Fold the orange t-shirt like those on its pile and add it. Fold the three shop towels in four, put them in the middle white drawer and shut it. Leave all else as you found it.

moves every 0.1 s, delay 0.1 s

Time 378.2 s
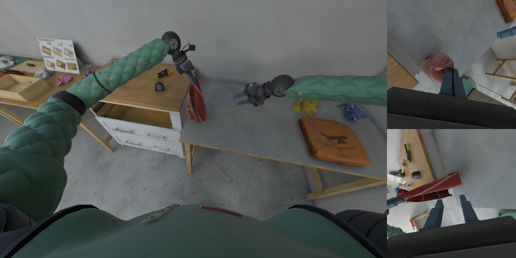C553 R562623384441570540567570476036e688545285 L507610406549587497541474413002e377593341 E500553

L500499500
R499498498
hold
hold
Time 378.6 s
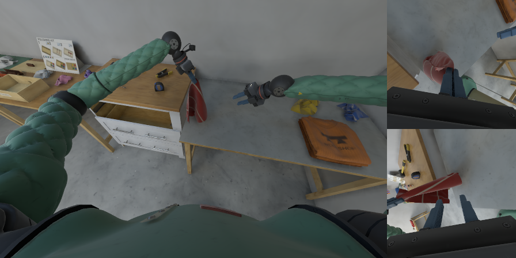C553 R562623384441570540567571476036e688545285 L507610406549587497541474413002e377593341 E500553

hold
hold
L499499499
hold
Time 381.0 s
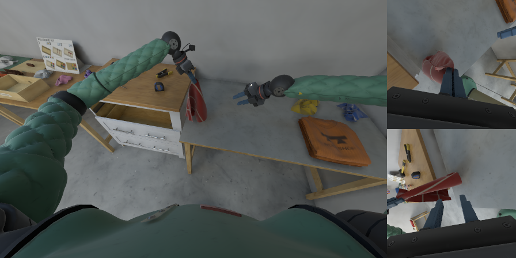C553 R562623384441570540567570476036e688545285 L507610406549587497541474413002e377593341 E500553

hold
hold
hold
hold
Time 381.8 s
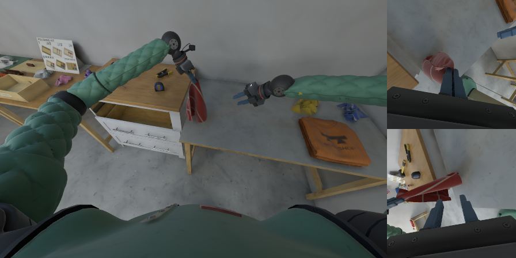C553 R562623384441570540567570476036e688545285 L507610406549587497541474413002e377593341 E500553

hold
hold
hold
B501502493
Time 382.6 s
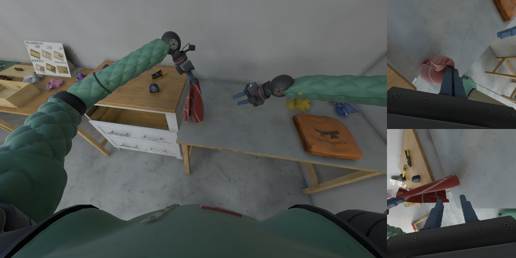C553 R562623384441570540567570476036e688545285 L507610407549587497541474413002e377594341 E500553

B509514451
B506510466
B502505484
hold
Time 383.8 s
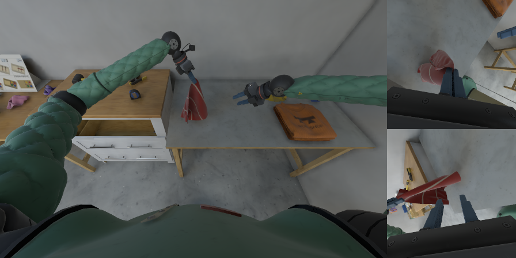C553 R562623384441570540567570476036e688545285 L507610406549587497541474413002e377593341 E500553

hold
hold
hold
hold
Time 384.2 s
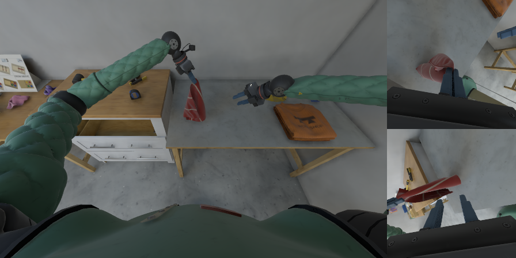C553 R562623384441570540567571476036e688545285 L507610406549587497541474413002e377593341 E500553

hold
L499498499500499500500
L498493503499494502500
L497488506498489504500
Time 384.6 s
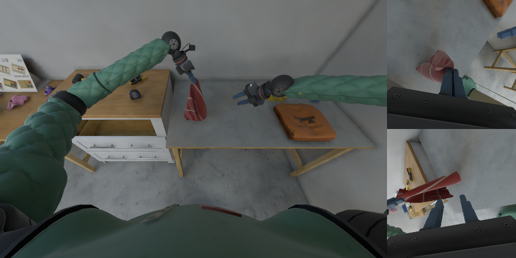C553 R562623384441570540567570476036e688545285 L507610406549587497542474413002e377593341 E500553

L496486508498487504500
L496486508497486504500
L496486508497486505500
L496485509497486505500
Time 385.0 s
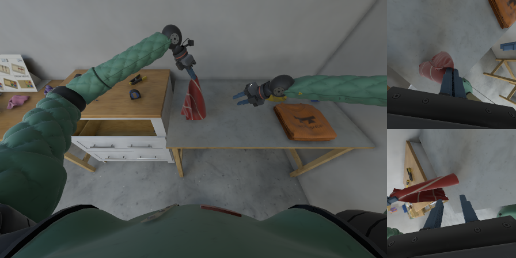C553 R562623384441570540567571476036e688545285 L505605410544590502559473423002e378589343 E500553

L496486509498486505500
L496486508498486505500
L496485508497486505500
L496485508497486504500
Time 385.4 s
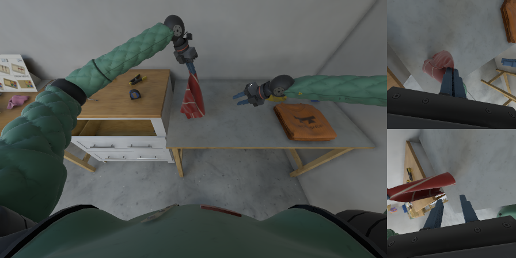C553 R562623384441570540567570476036e688545285 L504600414536593507575476439002e381583346 E500553

L496486508498486504500
L496486508498486505500
L497486508497486505500e515485510
L497486509497487505500e516485510
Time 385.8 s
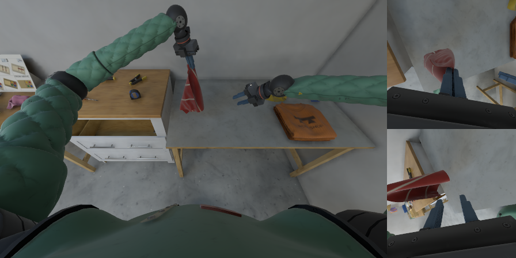C553 R562623384441570540567570476036e688545285 L503594418527596510588479457002e384577349 E500553

L496486509498486505500e515486509
L496485508498486504500e514487508
L496485508497486504500
L496486508497486505500
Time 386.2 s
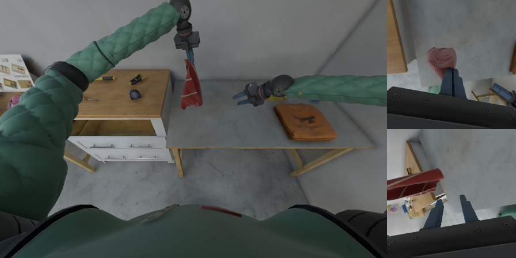C553 R562623384441570540567570476036e688545285 L502588423519598510596484477002e388570352 E500553

L496487508498486505500
L496486507498487504500
L497491504499492503500
hold
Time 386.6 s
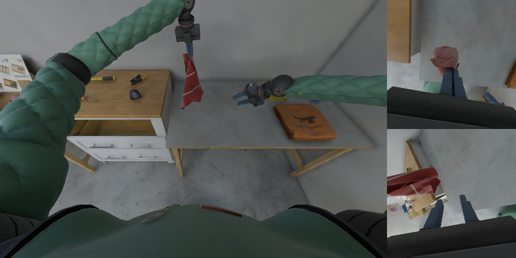C553 R562623384441570540567570476036e687545285 L501583427510599509599490498002e393564355 E500553

L499498499500500500500
hold
L499498498
hold
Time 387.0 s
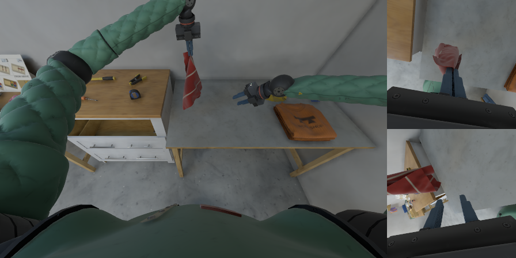C553 R562623384441570540567570476036e688545285 L501583427508599509600492500002e394564355 E500553

hold
hold
hold
hold
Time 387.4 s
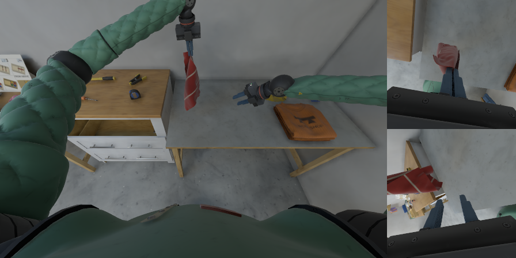C553 R562623384441570540567571476036e688545285 L501582427508599509600491500002e394564355 E500553

hold
hold
hold
hold
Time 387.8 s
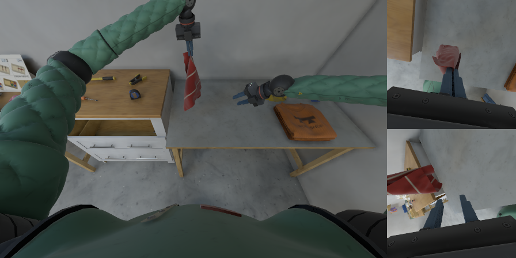C553 R562623384441570540567570476036e688545285 L501582427509599509600491500002e394564355 E500553

hold
hold
hold
hold
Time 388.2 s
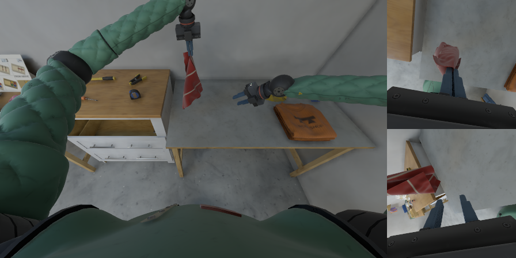C553 R562623384441570540567571476036e688545285 L501582427509599509600491500002e394564355 E500553

hold
hold
hold
hold
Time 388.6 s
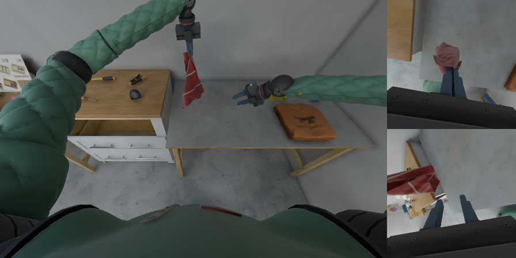C553 R562623384441570540567571476036e688545285 L501582427509599509600491500002e394564355 E500553

hold
hold
hold
hold
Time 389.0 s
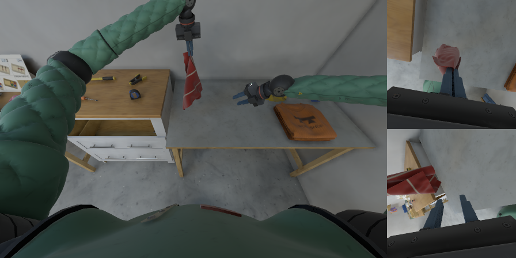C553 R562623384441570540567571476036e688545285 L501582427509599509600491500002e394564355 E500553

hold
hold
hold
hold
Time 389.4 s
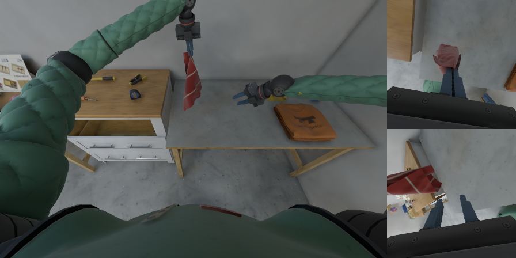C553 R562623384441570540567571476036e688545285 L501582427509599509600491500002e394564355 E500553

hold
hold
hold
hold
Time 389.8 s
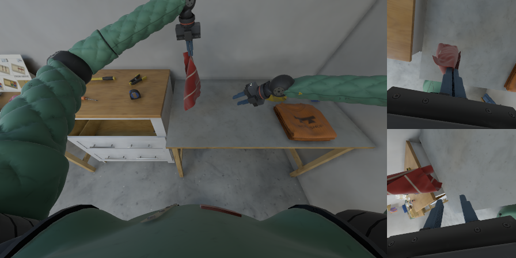C553 R562623384441570540567571476036e688545285 L501582427509599509600491500002e394564355 E500553

hold
hold
hold
hold
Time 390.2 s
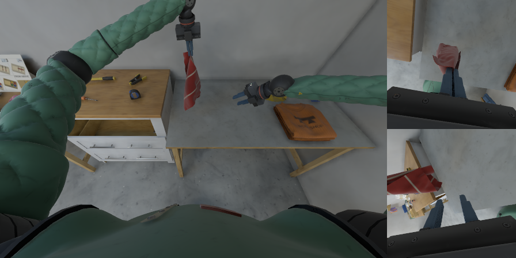C553 R562623384441570540567570476036e688545285 L501582427509599509600491500002e394564355 E500553

hold
hold
hold
hold
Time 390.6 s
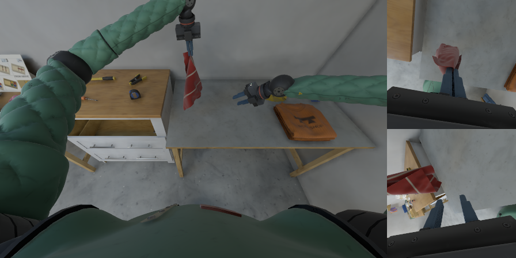C553 R562623384441570540567570476036e688545285 L501582427509599509600491500002e394564355 E500553

hold
hold
hold
hold
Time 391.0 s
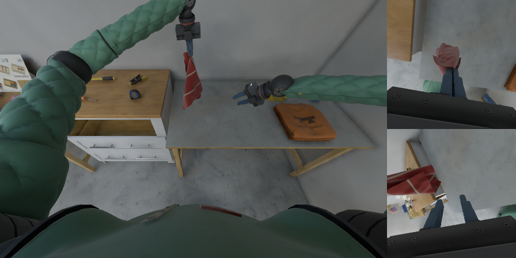C553 R562623384441570540567571476036e688545285 L501582427509599509600491500002e394564355 E500553

hold
hold
hold
hold
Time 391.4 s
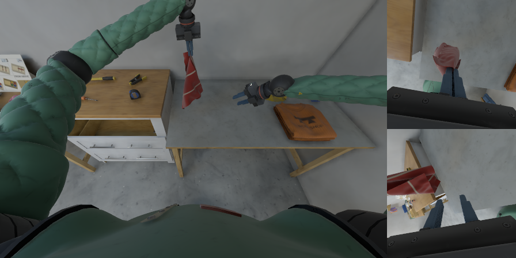C553 R562623384441570540567571476036e688545285 L501582427509599509600491500002e394564355 E500553

hold
hold
hold
hold
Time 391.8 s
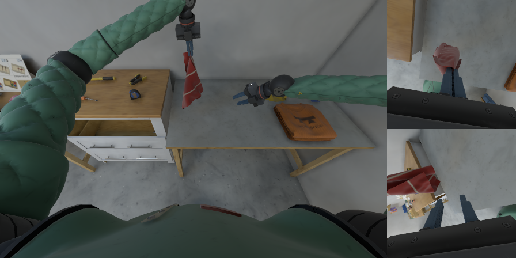C553 R562623384441570540567571476036e688545285 L501582427509599509600491500002e394564355 E500553

hold
hold
hold
hold
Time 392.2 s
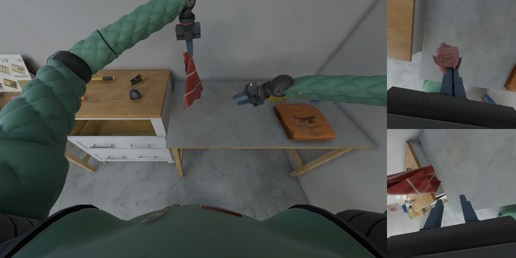C553 R562623384441570540567571476036e688545285 L501582427509599509600491500002e394564355 E500553

hold
hold
hold
hold
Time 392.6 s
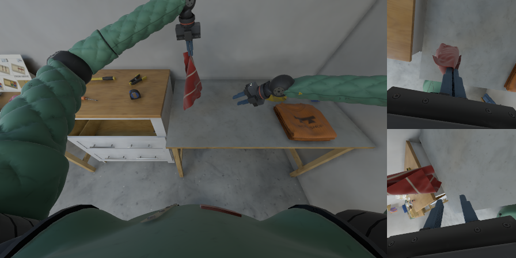C553 R562623384441570540567571476036e688545285 L501582427509599509600491500002e394564355 E500553

hold
hold
hold
hold
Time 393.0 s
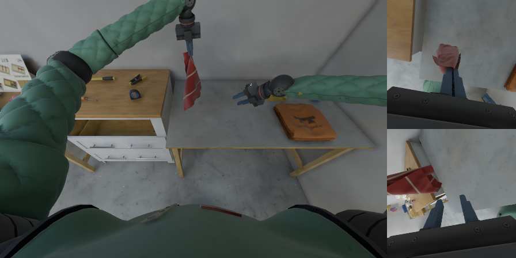C553 R562623384441570540567571476036e688545285 L501582427509599509600491500002e394564355 E500553

hold
hold
hold
L499498499500506500500
L499498499500513500500
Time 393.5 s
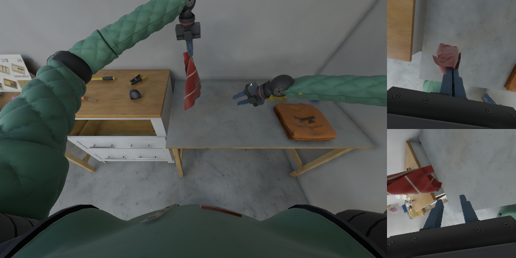C553 R562623384441570540567571476036e688545285 L501582427509599509600491499002e394564355 E500553

L498498499500515500500
L498499498500515500500
L499499498500515500500
L499498499500516500500
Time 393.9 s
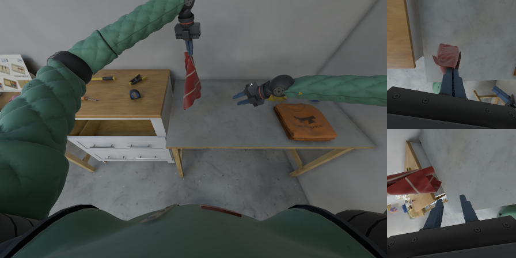C553 R562623384441570540567570476036e688545285 L501583427510599507597491477002e394564355 E500553

L499498499500516500500
L499498498500515500500
L499499498500515500500e506500502
L498499499500516500500
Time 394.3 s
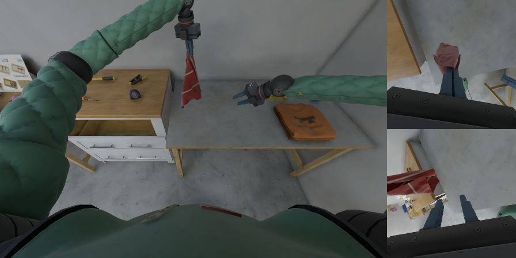C553 R562623384441570540567571476036e688545285 L501582427511599504589491455002e394564355 E500553

L498498499500516500500
L499498498500515500500
L499498498500515500500
L499498499500515500500
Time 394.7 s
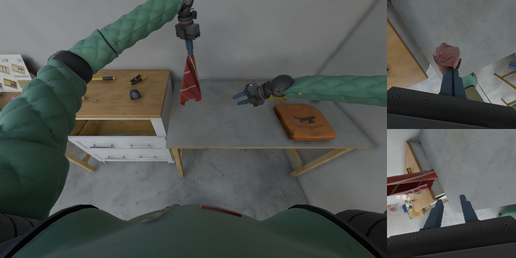C553 R562623384441570540567570476036e688545285 L501583427512599501576491436002e395564355 E500553

L499498499500515500500
L499499498500515500500
L499499498500516499500e506498502
L498498499500515499500
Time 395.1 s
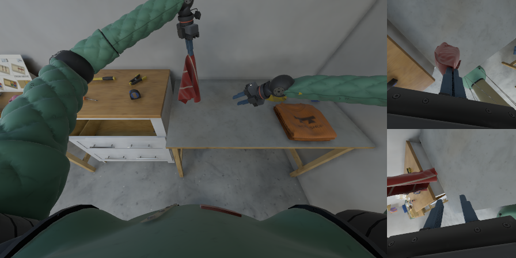C553 R562623384441570540567571476036e688545285 L501583427512599498559491420002e396564356 E500553

L498497499501509500500
hold
hold
hold
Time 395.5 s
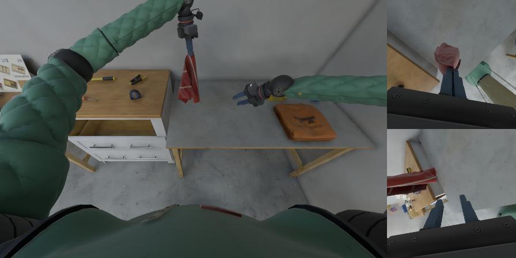C553 R562623384441570540567570476036e688545285 L501583427512599497550492414002e395562356 E500553

hold
hold
hold
hold
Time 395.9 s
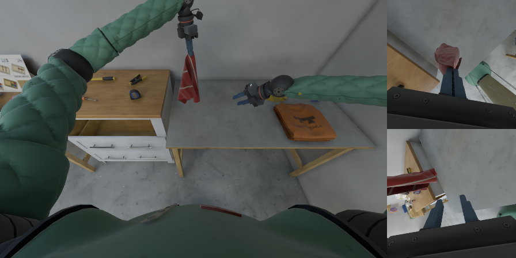C553 R562623384441570540567571476036e688545285 L501583427512599497550492414002e395562356 E500553

hold
R497498499499501501500
R495497499498501503500
R493497498497502504500
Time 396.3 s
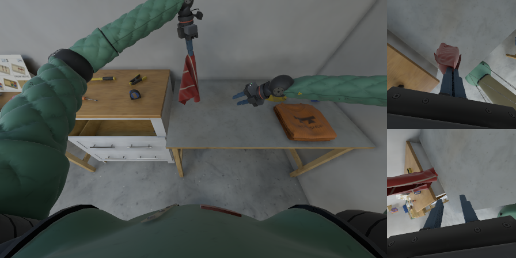C553 R561623384440569540566571475036e687545285 L501583427512599497550492414002e395562356 E500553

R492496498496502505500
R490495499496503506500
R488494500495504507500
R487492499493504508500
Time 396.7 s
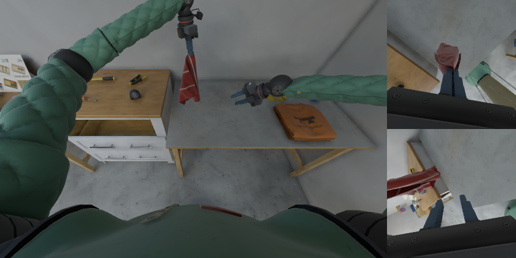C553 R558622384436567538559575468036e687545286 L501583427512599497550492414002e395562356 E500553

R486491500492505510500
R485491500492506511500
R484491501491506512500
R483488502490507513500
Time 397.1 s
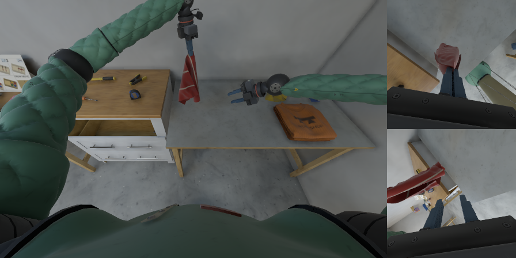C553 R553619384429561536544578454036e686546289 L501583427512599497550492414002e396562356 E500553

R483487503489507514500
R482486504488508515500
R482486505487509516500
R482484507486510517500
